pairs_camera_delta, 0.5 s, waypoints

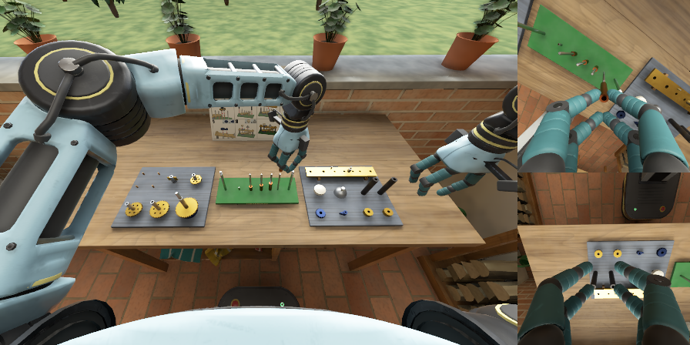R 406 29 412, 0 62 79, -100 0 0, 29, tips 19 -22 131, 19 22 131, -19 22 131, -19 -22 131. L 79 -25 494, 0 62 79, 84 -42 34, 6, tips 19 11 130, 19 -11 130, -19 -7 131, -19 4 131. Base. Head 0 52. Camera 551, 0 -61 -79

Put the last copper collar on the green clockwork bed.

R: position x=+0 y=+0 z=+0 rotation rx=+0.0 ry=+0.0 rz=+0.0 grip=+1 thumb thumb_x=+0 thumb_y=+0 thumb_z=+0 index index_x=+0 index_y=+0 index_z=+0 middle middle_x=+0 middle_y=+0 middle_z=+0 ring ring_x=+0 ring_y=+0 ring_z=+0 | L: position x=+1 y=+5 z=+8 rotation rx=+0.3 ry=+0.2 rz=-0.2 grip=-6 thumb thumb_x=+0 thumb_y=-7 thumb_z=-3 index index_x=+0 index_y=+12 index_z=-5 middle middle_x=+0 middle_y=+12 middle_z=-6 ring ring_x=+0 ring_y=-14 ring_z=-7 | base forward=+0 left=+0 turn_left=+0.0
